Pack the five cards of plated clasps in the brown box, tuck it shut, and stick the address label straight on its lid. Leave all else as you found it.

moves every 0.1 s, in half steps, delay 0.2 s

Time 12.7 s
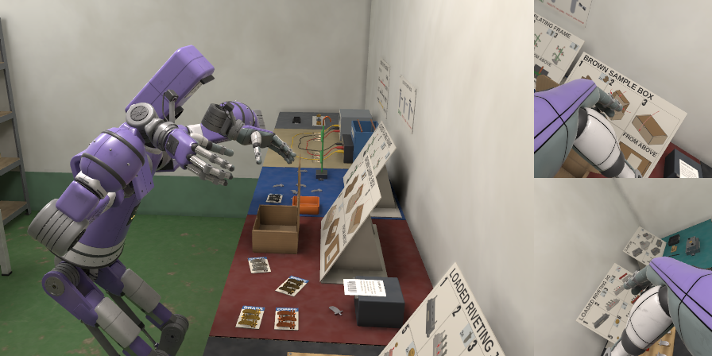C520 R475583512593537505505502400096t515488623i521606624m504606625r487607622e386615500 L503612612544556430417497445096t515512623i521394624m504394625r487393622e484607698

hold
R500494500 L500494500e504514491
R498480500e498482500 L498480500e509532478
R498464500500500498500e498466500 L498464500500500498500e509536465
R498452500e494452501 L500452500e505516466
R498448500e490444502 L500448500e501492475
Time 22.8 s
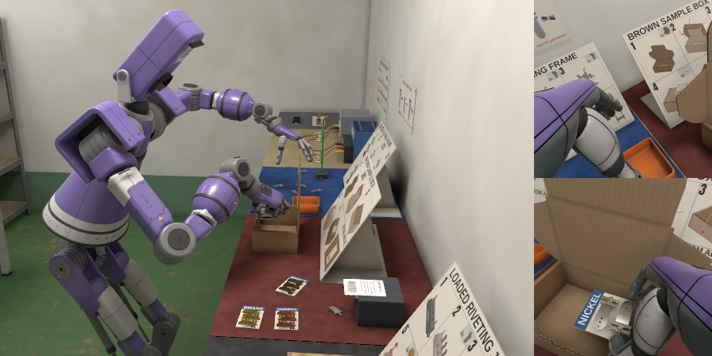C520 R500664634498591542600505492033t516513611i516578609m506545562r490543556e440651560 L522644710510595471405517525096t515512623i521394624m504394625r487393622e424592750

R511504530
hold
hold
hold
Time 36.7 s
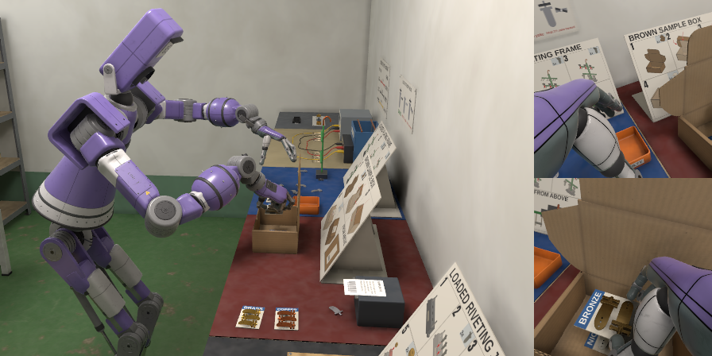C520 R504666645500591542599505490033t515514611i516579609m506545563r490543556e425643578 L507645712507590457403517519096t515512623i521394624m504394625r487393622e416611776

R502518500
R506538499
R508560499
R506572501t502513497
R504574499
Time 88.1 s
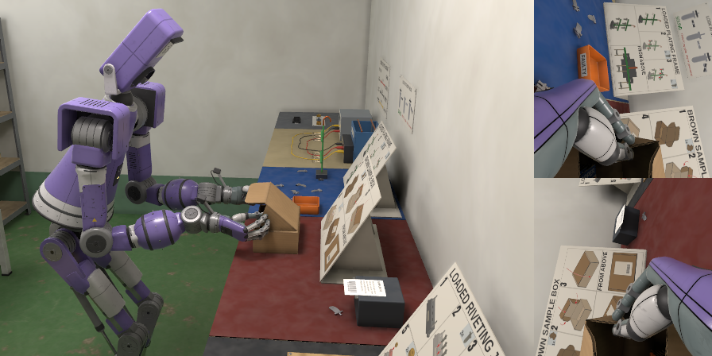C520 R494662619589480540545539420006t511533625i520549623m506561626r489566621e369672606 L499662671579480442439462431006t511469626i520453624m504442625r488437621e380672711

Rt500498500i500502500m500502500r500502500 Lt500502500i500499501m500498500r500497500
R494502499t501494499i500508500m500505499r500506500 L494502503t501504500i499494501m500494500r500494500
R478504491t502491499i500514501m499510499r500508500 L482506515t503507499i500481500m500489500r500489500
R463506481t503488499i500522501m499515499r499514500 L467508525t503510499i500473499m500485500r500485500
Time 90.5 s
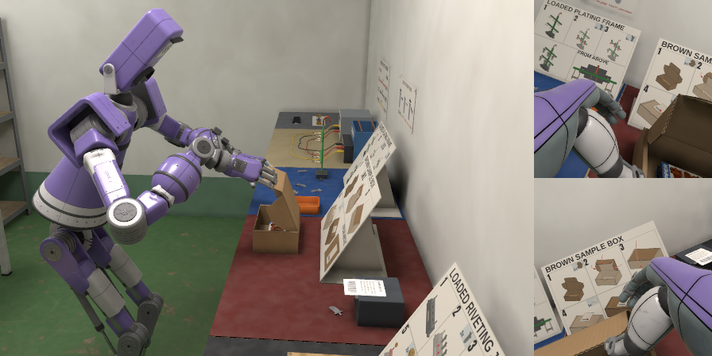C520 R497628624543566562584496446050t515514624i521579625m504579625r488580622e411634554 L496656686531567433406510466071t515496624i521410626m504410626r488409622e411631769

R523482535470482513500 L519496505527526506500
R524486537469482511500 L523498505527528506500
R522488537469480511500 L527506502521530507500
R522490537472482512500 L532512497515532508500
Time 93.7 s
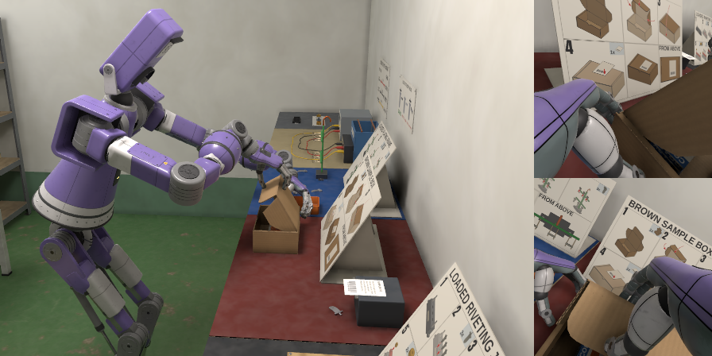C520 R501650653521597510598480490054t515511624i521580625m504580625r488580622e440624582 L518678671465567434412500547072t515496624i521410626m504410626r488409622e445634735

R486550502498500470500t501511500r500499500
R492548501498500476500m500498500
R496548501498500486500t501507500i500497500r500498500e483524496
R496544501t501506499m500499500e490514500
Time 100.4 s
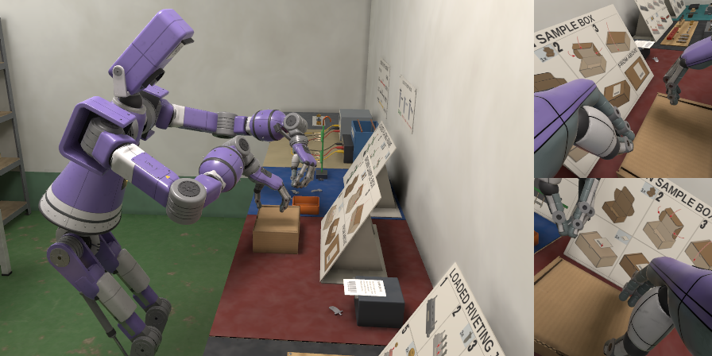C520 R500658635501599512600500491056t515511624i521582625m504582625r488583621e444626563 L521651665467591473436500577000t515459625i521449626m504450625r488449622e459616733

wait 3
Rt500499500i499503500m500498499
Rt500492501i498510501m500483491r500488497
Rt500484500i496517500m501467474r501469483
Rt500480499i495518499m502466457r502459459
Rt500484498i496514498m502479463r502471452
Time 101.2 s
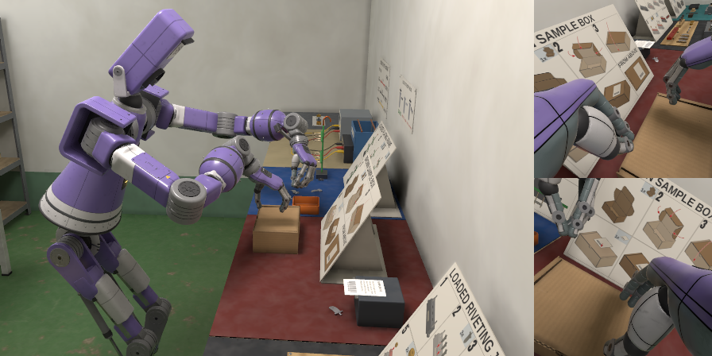C520 R500658635501599512600500491059t515507625i520589626m504572620r488576620e444626563 L521651665467591473436500577000t515459625i521449626m504450625r488449622e459616733

Rm501493476r502488466
Rr501498486
Rm500500495r500500494
Rr500500496
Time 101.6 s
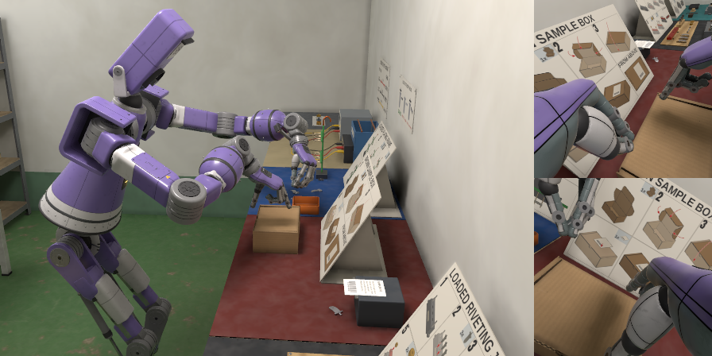C520 R500658635501599512600500491071t515488623i515605624m506543577r490540570e444626563 L521651665467591473436500577000t515459625i521449626m504450625r488449622e459616733

R503500493t500508501i500496501
R510502474500500498500t500514501i500491501
R517506449499500494500t500516501i500488501
R525508422496502486500t500513500i500491499
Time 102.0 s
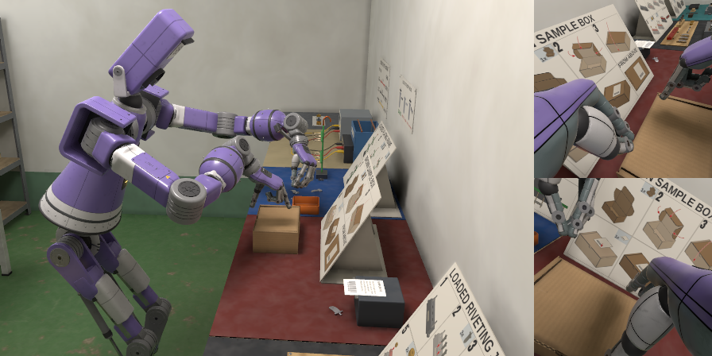C520 R501658632502599512600500491062t515495624i515599626m506544575r490540567e443626562 L521651665467591473436500577000t515459625i521449626m504450625r488449622e459616733

R529510405495502479500t500513500i500490499
R530510397494502473500t500514500i500489500e439494430
R529510395493502469500t500514500i500487500e436492434
R530510397493502469500t500511500i500487500e435494443
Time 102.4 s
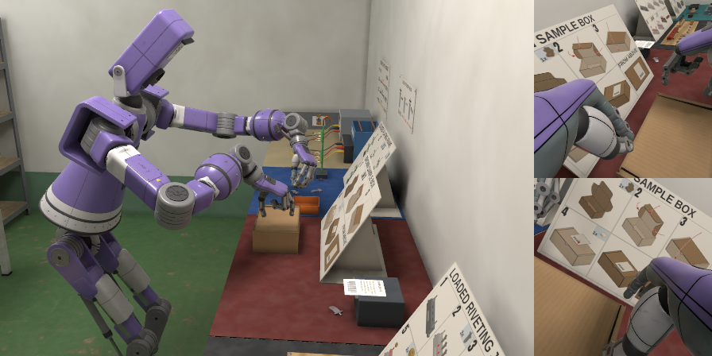C520 R507660613516598508598485490038t515512624i515585625m506544575r490540566e433625549 L521651665467591473436500577000t515459625i521449626m504450625r488449622e459616733

R532512398494502471500t500508500i500488500e439496452
R532512398494502471500t500502500i500496500m500500499r500500499e444498462
R534514398493502469500t500497500m500500499e447500469
R534512400493502469500t500501500i500498500m500500501
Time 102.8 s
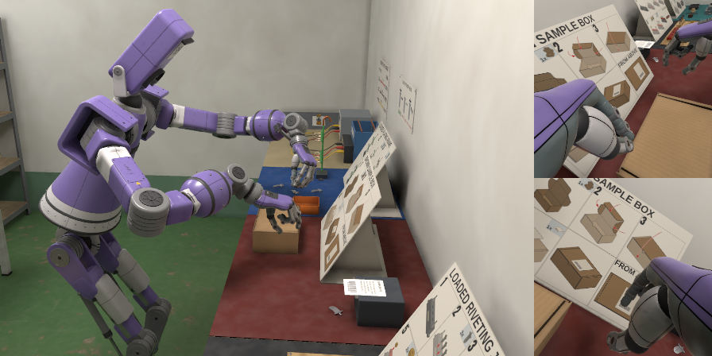C520 R514661593535593504593465490020t515523624i515572625m506544574r490540566e419624538 L521651665467591473436500577000t515459625i521449626m504450625r488449622e459616733

R534512396493504469500t501508498i501490498m500500499
R532512396493504469500t500501500i499500500m500500501
R531510394493502469500t500502500i500498500
R531510394493502469500t501510498i501491498m500500498r500501498
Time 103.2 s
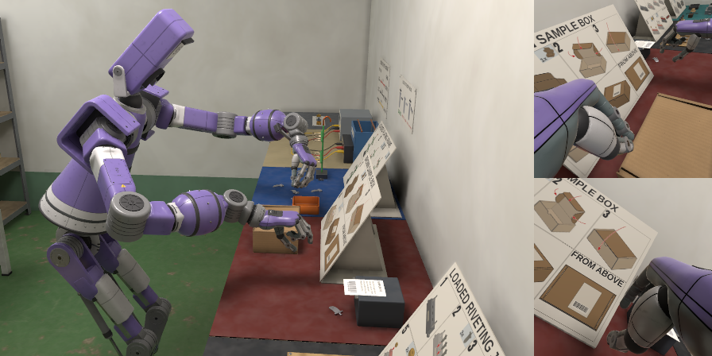C520 R523664568558582498581442491014t515526623i516567624m506543574r490540566e410626535 L521651665467591473436500577000t515459625i521449626m504450625r488449622e459616733

R530510403494502471500t500499500i500501500m500501500r500500501e483550521
R532514417495502477500t499498501i499502501m500500501r500500501e497556535
R538512430495502482500m500500502e512570553
R540514444496502486500t500497501e523580575
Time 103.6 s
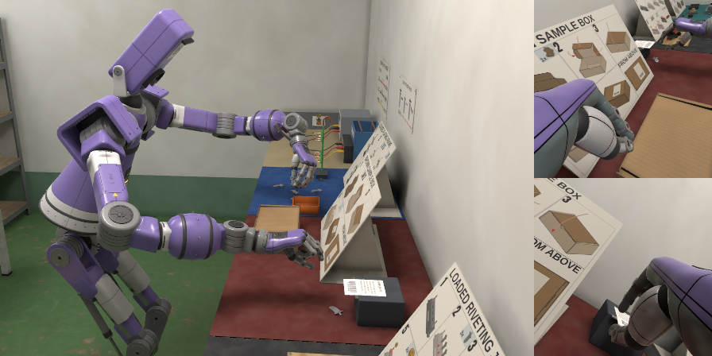C520 R529665549572569494569428493011t516529623i516565624m506544573r490540565e407635539 L521651665467591473436500577000t515459625i521449626m504450625r488449622e459616733

R540522456e540578595
R531522473500502500500e543556587
R515514492e525526549
Re508506515
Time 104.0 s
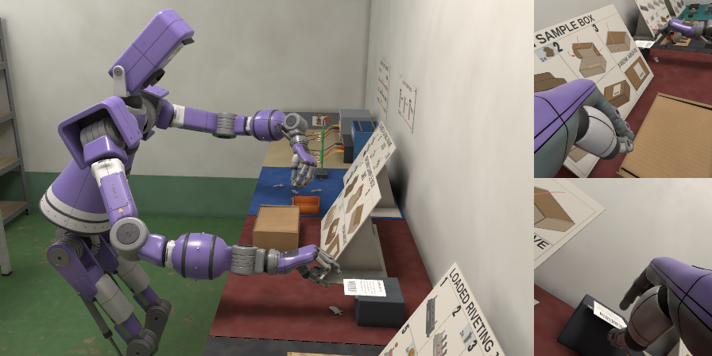C520 R538669537576564493564423494017t515524625i515569626m506544575r490540566e414650556 L522651665467591473436500577000t515459625i521449626m504450625r488449622e459616733

R500496498
hold
hold
hold
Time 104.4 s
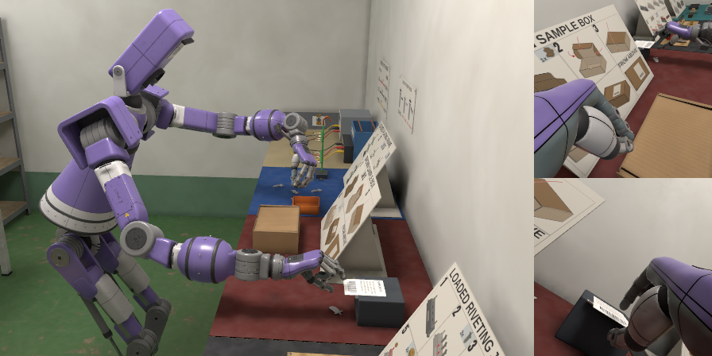C520 R538670537576564492564423493017t515524625i515569626m506544575r490540566e415651558 L521651665467591473436500577000t515459625i521449626m504450625r488449622e459616733

R500498502
hold
R500498500
hold
hold
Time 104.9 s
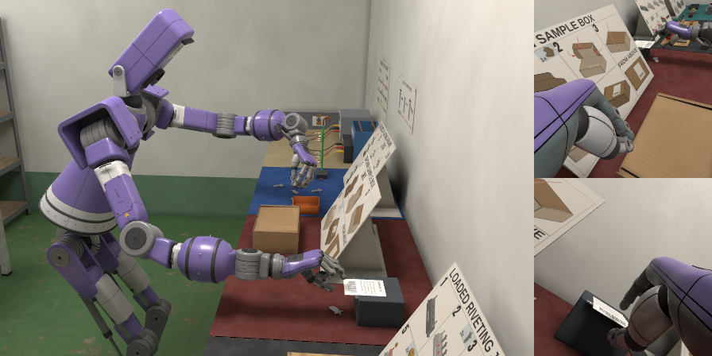C520 R538670537576564492564423493017t515524625i515569626m506544575r490540566e415651557 L521651665467591473436500577000t515459625i521449626m504450625r488449622e459616733

hold
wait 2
R520500497
R538502495
R546502495
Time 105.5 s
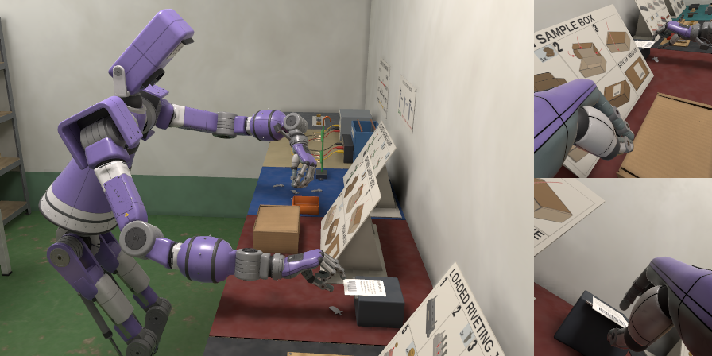C520 R541669536576564492564423493017t515524625i515569626m506544575r490540566e417651559 L521651665467591473436500577000t515459625i521449626m504450625r488449622e459616733

R542502498
R526500498
hold
hold
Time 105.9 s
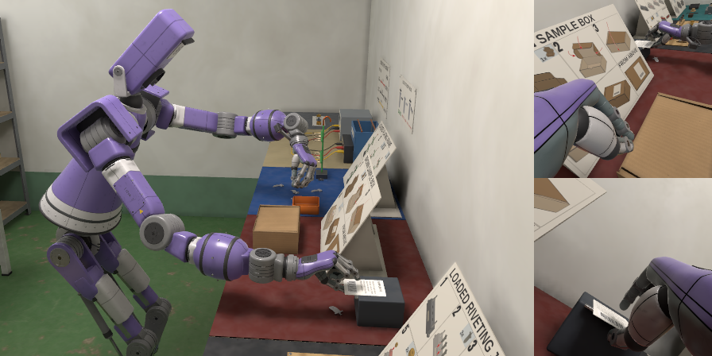C520 R548670536576564493564423494017t515524625i515569626m506544575r490540566e428647566 L522651665467591473436500577000t515459625i521449626m504450625r488449622e459616733

hold
hold
hold
R498502500
hold
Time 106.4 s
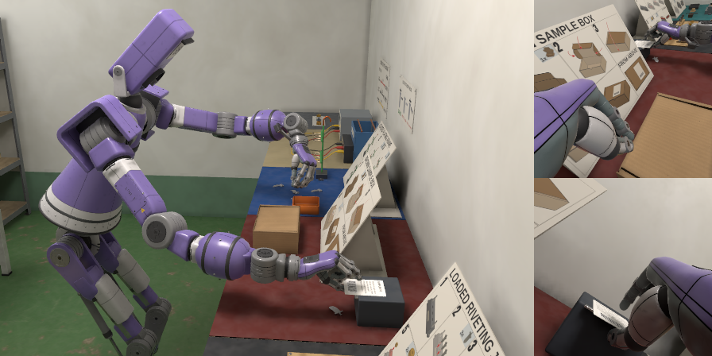C520 R548670536576564492564423493017t515524625i515569626m506544575r490540566e428647566 L521651665467591473436500577000t515459625i521449626m504450625r488449622e459616733

hold
hold
R500498500t500504500i500496500
R498498500t500507500i500493500
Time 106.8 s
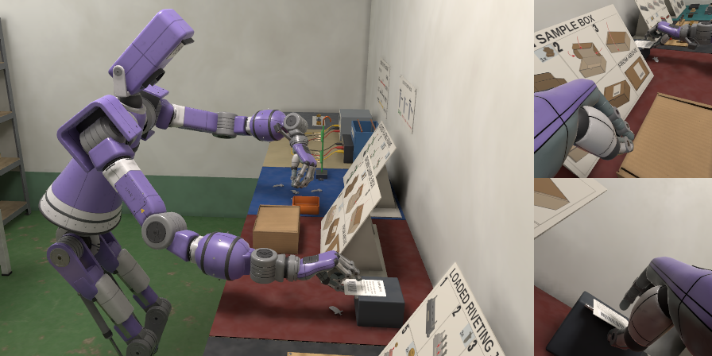C520 R548670536576564492564423493017t515524625i515569626m506544575r490540566e428648566 L521651665467591473436500577000t515459625i521449626m504450625r488449622e459616733

R498498500
R498498500t500506500i501493500
R498496500t500505500i501493500
R496498501t500505500i501493500
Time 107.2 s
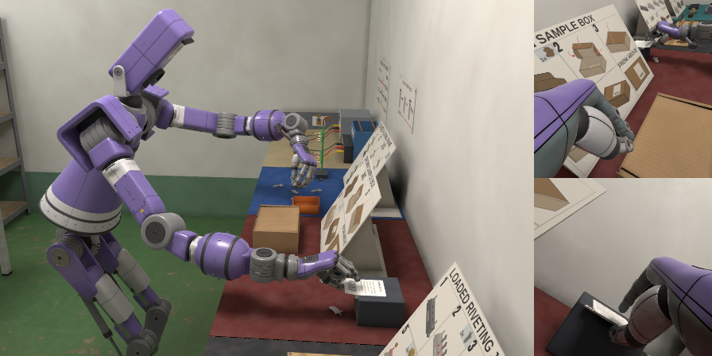C520 R548670536576564492564423493008t515530625i515563626m506544575r490540566e427648565 L521651665467591473436500577000t515459625i521449626m504450625r488449622e459616733

R496498501t500505500i501493500
R496498499t500505499i501493499
R498496498t500506500
R498496500
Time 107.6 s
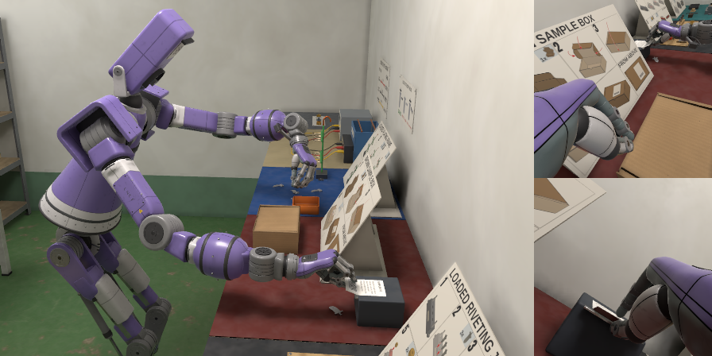C520 R547669536576564492564423493000t515536625i516555626m506544575r490540566e426648564 L521651665467591473436500577000t515459625i521449626m504450625r488449622e459616733

R498496502t500505500i500499500
R498498500t500504499i500496499m500500499
R498498500t501510496i502489496m500500497r500500498
Rt502516493i503483493r500500497
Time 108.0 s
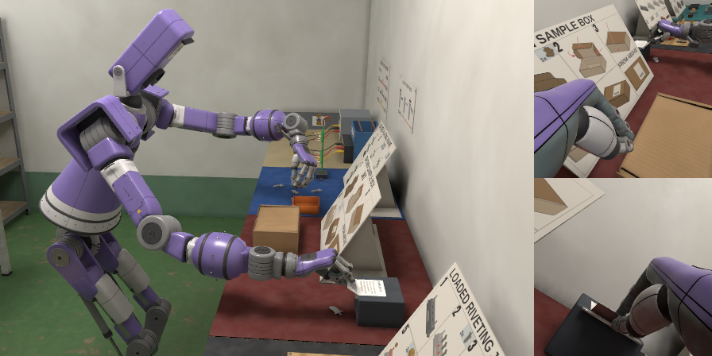C520 R546668536576564492564423493000t515540625i516553626m506544575r490540566e425648563 L522651665467591473436500577000t515459625i521449626m504450625r488449622e459616733

Rt502517492i503483492m500500497
Rt502518493i503482493m500500497r500500497
Rm500500497r500500497
R498496502m500500497
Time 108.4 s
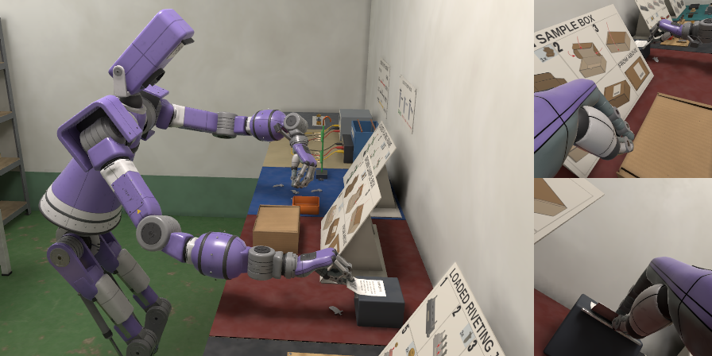C520 R546668536576564492564423493000t516541624i518551626m506544571r490540563e425648563 L522651665467591473436500577000t515459625i521449626m504450625r488449622e459616733

R500488500m500500497r500500497
R502476500i503484493m500500497
R504466499m500500497r500501497
R508460499
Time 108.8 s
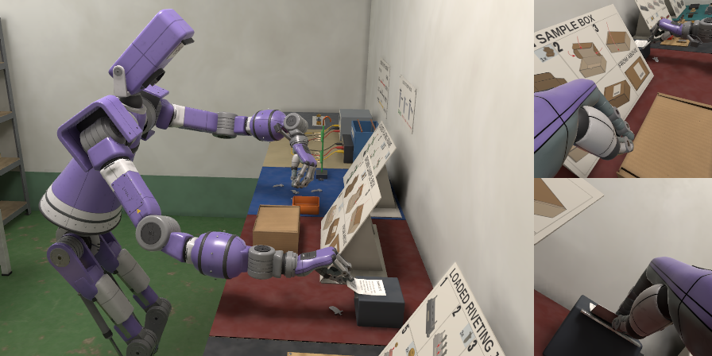C520 R546667536576564492564423493000t515540624i517550625m506544567r490540560e424647560 L521651665467591473436500577000t515459625i521449626m504450625r488449622e459616733

R510460501i502486494m500500497r500501498
R508462501
R502462502
R481462507t503518493m500501499r500501499
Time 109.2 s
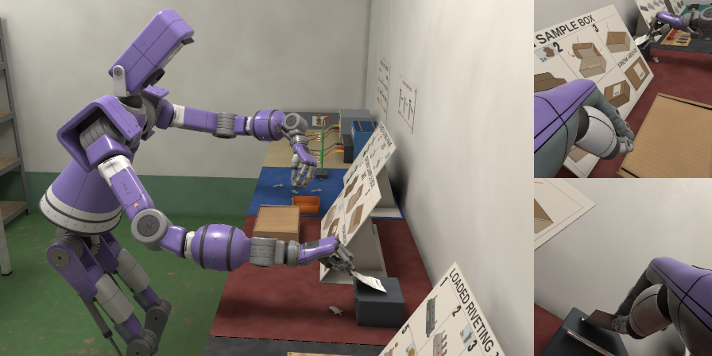C520 R548658536576564492564423493000t515539625i520548625m506544564r490541557e423637549 L521651665467591473436500577000t515459625i521449626m504450625r488449622e459616733

R459466512500500500500
R446472518502500500500t506501501i497505502m500500502r500501501
R428472533504500499500t506500501i498505502m500499505r500499503
R406476548506502497500t506497502i498508503m500499505r500499504
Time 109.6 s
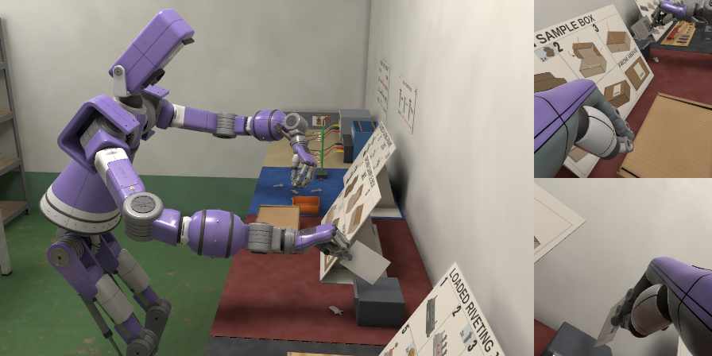C520 R541649538577563492563423492000t510550621i520538621m506545563r490542556e416624537 L521651665467591473436500577000t515459625i521449626m504450625r488449622e459616733

R394484566506502497500t506493503i498510504m500500506r500499505e426466460
R400490579506502497500m500500506r500499505e441472472
R414494593508502497500t508511496i501493497m500500501r500500501e464490487
R430500605507502495500m500500497r500500497e488510500
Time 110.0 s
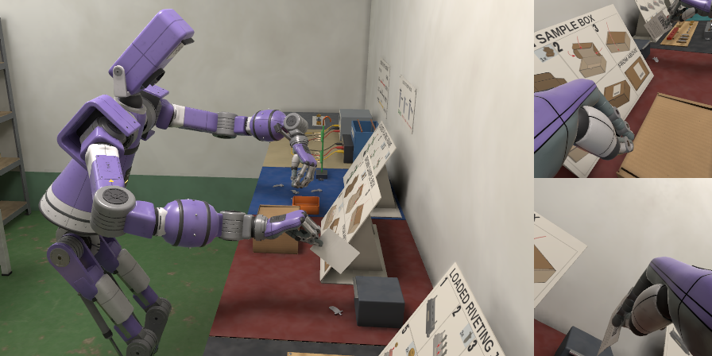C520 R523645549578562492561422488000t508548621i519541622m506544569r490541561e401616528 L521651665467591473436500577000t515459625i521449626m504450625r488449622e459616733

R446502617507504495500t507495503i498508503m500500497r500500497
R461504623505504495500m500499500r499500500
R474504629505502495500m500499503r500500503
R482508628505502495500m500499504r500500504e557572556
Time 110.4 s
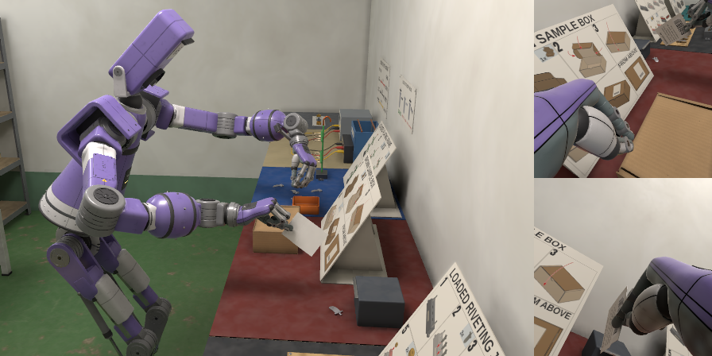C520 R508646575580560493558421482000t508550621i519538621m506544569r490541560e402622530 L521651665467591473436500577000t515459625i521449626m504450625r488449622e459616733

R486508629507504495500t508495502r500500504e563576570
R488508627507504495500m500500502e561576584
R486510629508504497500e556576597 L494506489
R486508627505504495500t509508499i501495498m500500497r500500497e552568606 L488512473
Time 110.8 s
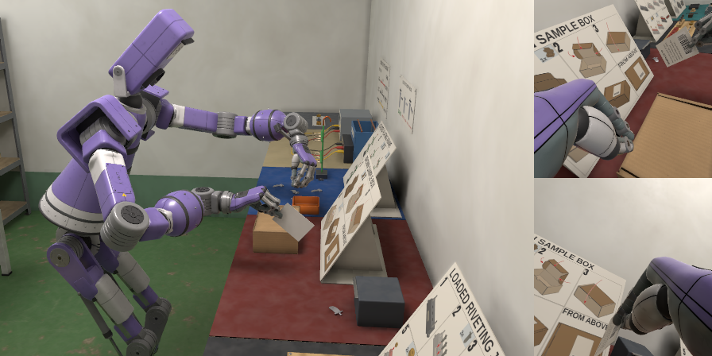C520 R504647603581558494555420476000t507546623i518543623m506543573r490541565e415639545 L521651665467591473436500577000t515459625i521449626m504450625r488449622e459616733

R485512623503502495500e542560609 L484518460
R485516623504502497500t508497502i499508503m500500497e534550612 L481522452
R488518601m500500498r500500498e524536594 L481522454500502500500
R490520572502500500500m500500501r500500501e512524567 L482518460
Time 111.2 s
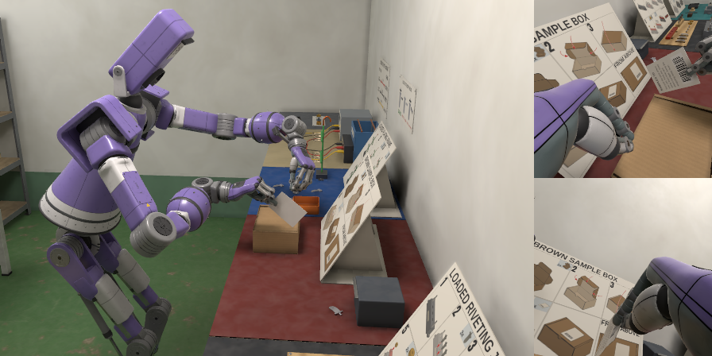C520 R502650630583556494552420472000t507547623i518543623m506543571r490541562e425652568 L518654658467591473436500577000t515459625i521449626m504450625r488449622e459618731

R494516539m500500501e503512536 L488512473
R498506514m500500502r500500503
Rm500500502
R500502500m500500503r500500502 L500502500
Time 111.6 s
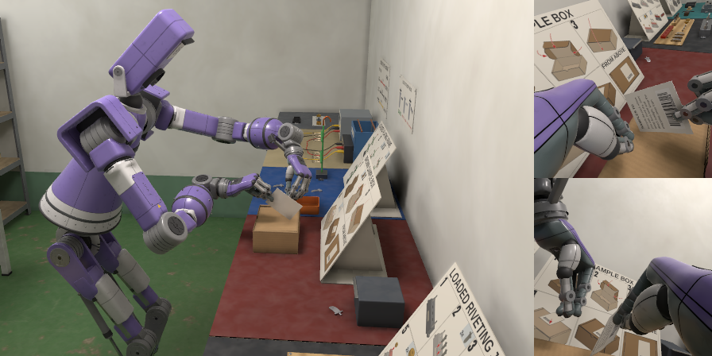C520 R500653640583556494552420471000t507546623i518544623m506543571r490541563e426655578 L516657652467591473437500577000t515459625i521449626m504450625r488449622e459620729

hold
Rr500499502
hold
L498500500
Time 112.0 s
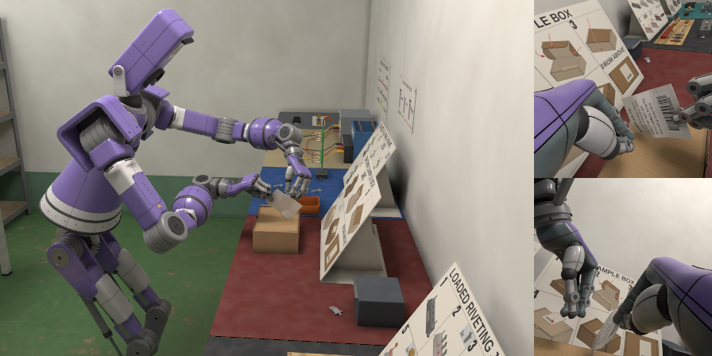C520 R500653641583556494552420471000t507546623i518545624m506543574r490541565e426655578 L516657652467591473437500577000t515459625i521449626m504450625r488449622e459620729

hold
hold
hold
hold
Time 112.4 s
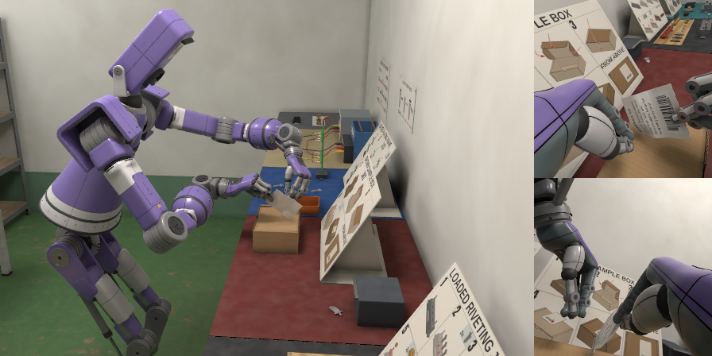C520 R500653641583556494552420471000t507545623i518545624m506543574r490540566e426655578 L516657652467591473437500577000t515459625i521449626m504450625r488449622e459620729

hold
hold
hold
hold
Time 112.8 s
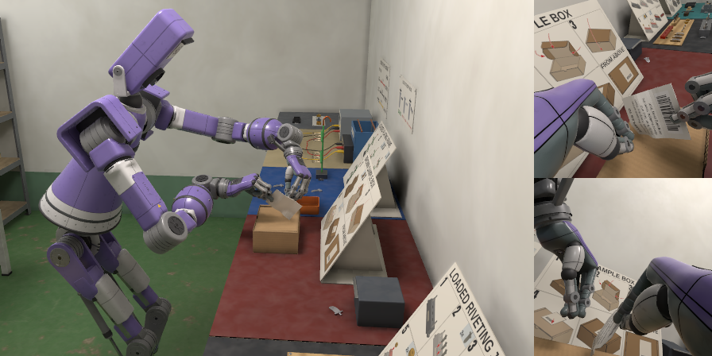C520 R500653640583556494552420471000t507545623i518546624m506543574r490540566e426655578 L516657652467591473437500577000t515459625i521449626m504450625r488449622e459620729

hold
hold
hold
hold
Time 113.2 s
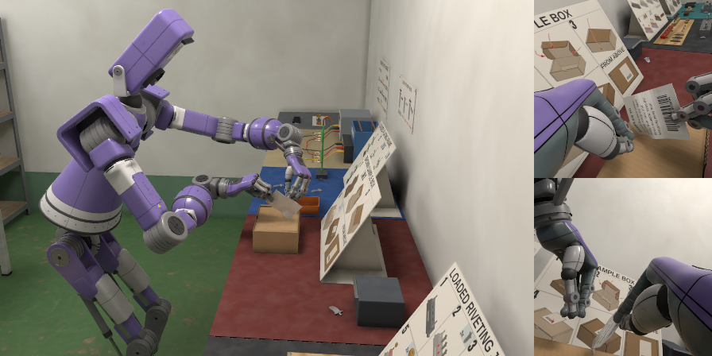C520 R500653640583556494552420471000t507545623i518547624m506543574r490540566e426655578 L516657652467591473437500577000t515459625i521449626m504450625r488449622e459620729

hold
hold
Rt507501500i499501500
Rt507503500i499499500
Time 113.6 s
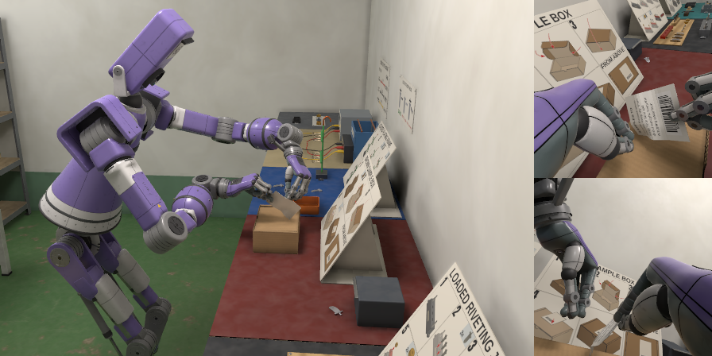C520 R500653640583556494552420471000t508544624i518548625m506543574r490540566e426655578 L516657652467591473437500577000t515459625i521449626m504450625r488449622e459620729

Rt508519493i503481491m500500497r500500497
Rt508520493
Rm500500497
Rt508513496i501491496m500500497r500500497
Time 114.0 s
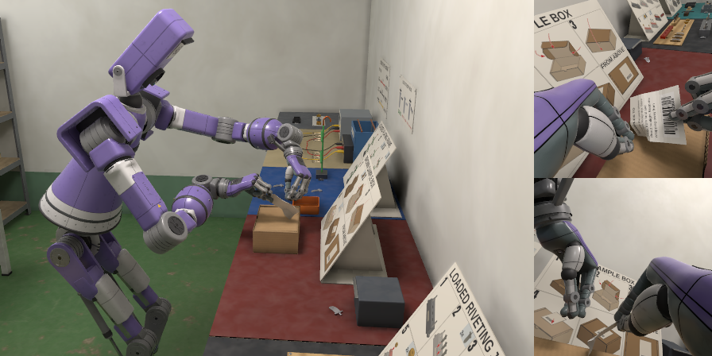C520 R500653640583556494552420471000t508543624i517548624m506544572r490540565e426655578 L516657652467591473437500577000t515459625i521449626m504450625r488449622e459620729

Rt508506498i500499500m500500497
Rt505491504i497516507r500501498
Rm500499500r500501501
Rm500499502r500500503
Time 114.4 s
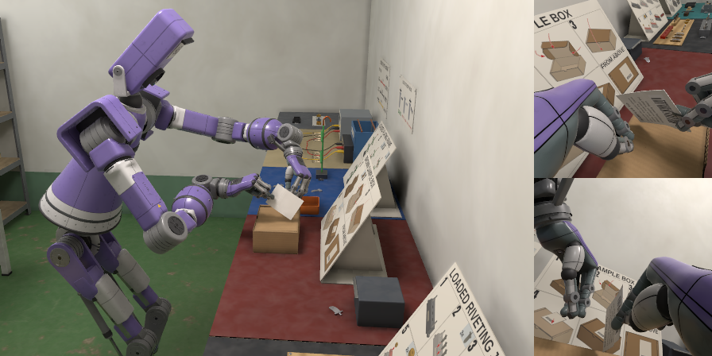C520 R500653640583556494552420471000t510553621i519536619m506545570r490540561e426655578 L516657652467591473437500577000t515459625i521449626m504450625r488449622e459620729

Rt506492503m500499503
Rm500499503r500500503
hold
hold
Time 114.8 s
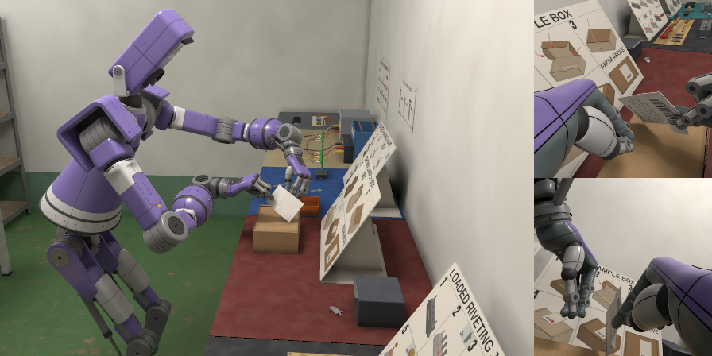C520 R500653640583556494552420471000t508551622i519538620m506544571r490540564e426655578 L516657652467591473437500577000t515459625i521449626m504450625r488449622e459620729

hold
hold
hold
hold
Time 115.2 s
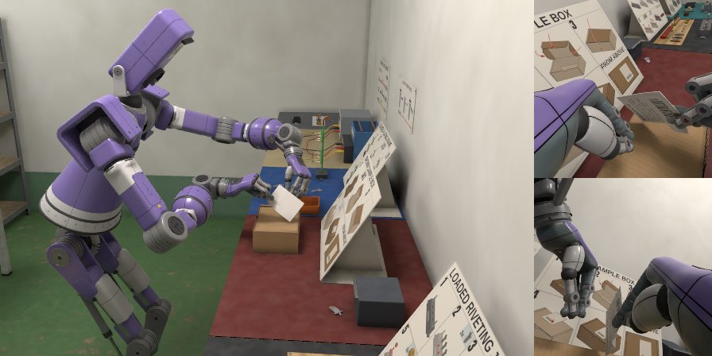C520 R500653640583556494552420471000t508550621i519539621m506543572r490541565e426655578 L516657652467591473437500577000t515459625i521449626m504450625r488449622e459620729

Rm500500502r500500501
hold
hold
hold
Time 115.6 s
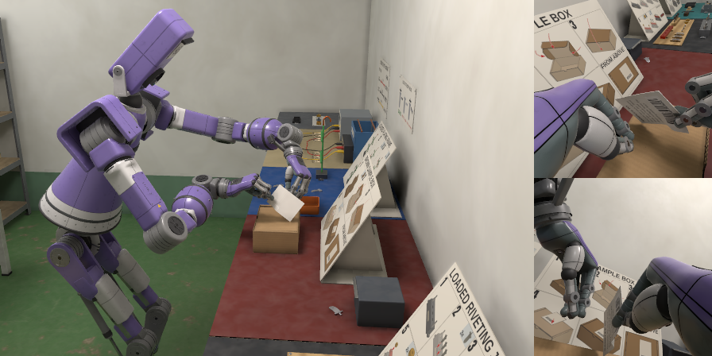C520 R500653640583556494552420471000t508550621i519539621m506543573r490541566e426655578 L516657652467591473437500577000t515459625i521449626m504450625r488449622e459620729

hold
hold
hold
hold
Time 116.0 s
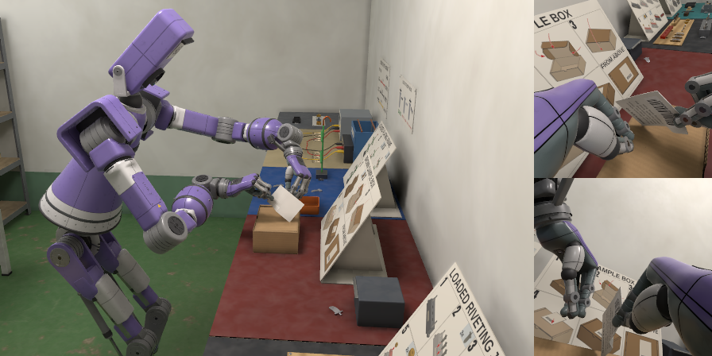C520 R500653640583556494552420471000t508549622i519540621m506543574r490541566e426655578 L516657652467591473437500577000t515459625i521449626m504450625r488449622e459620729

hold
hold
hold
hold
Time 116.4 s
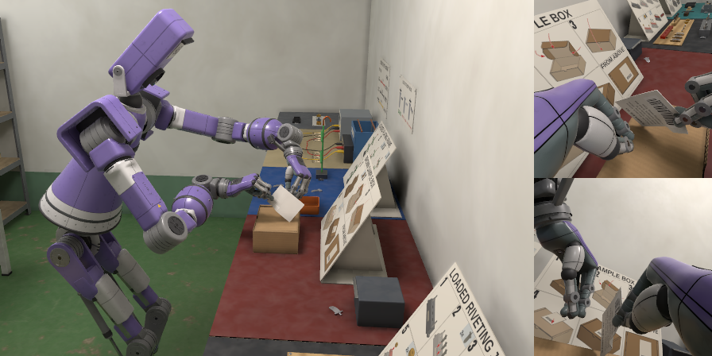C520 R500653640583556494552420471000t508549622i519540622m506543574r490541566e426655578 L516657652467591473437500577000t515459625i521449626m504450625r488449622e459620729

hold
hold
hold
hold
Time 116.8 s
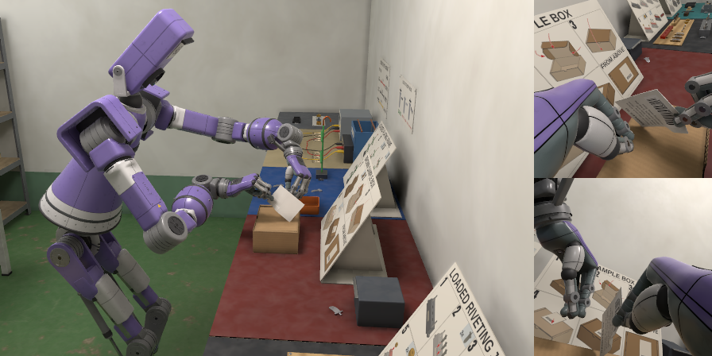C520 R500653640583556494552420471000t508549622i518541622m506543574r490541566e426655578 L516657652467591473437500577000t515459625i521449626m504450625r488449622e459620729

R500496500502502500500
R500492500504502499500
R500492500508506499500
R500492500514510500500
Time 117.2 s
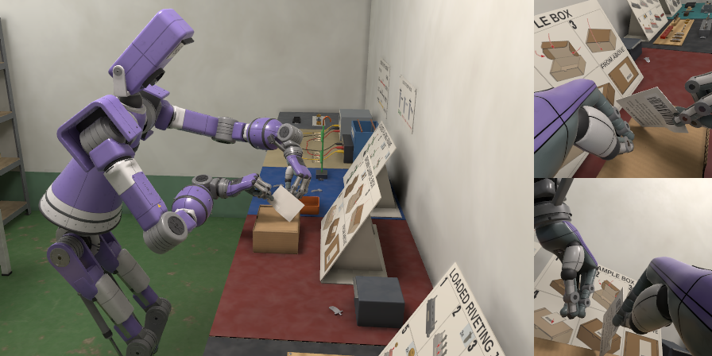C520 R500652641583556495552420470000t507548622i518541622m506543574r490541566e426655578 L516657652467591473437500577000t515459625i521449626m504450625r488449622e459620729

R500492500518512499500
R500492500520514499500
R500496500512510498500
hold
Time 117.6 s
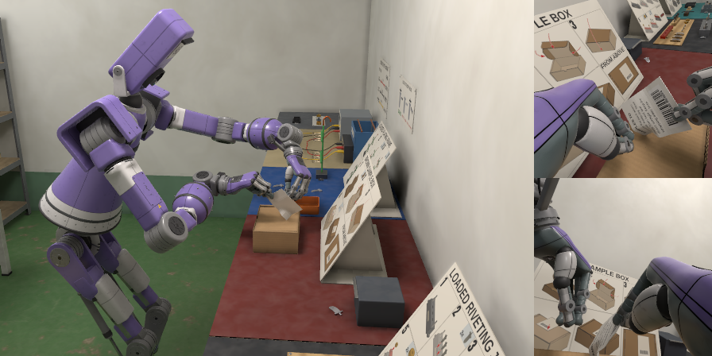C520 R500650640583556494548424456000t508548622i518543623m506543574r490541566e426657583 L516657652467591473437500577000t515459625i521449626m504450625r488449622e459620729

hold
hold
R500500500514508498500
R500502500528516496500e496510531
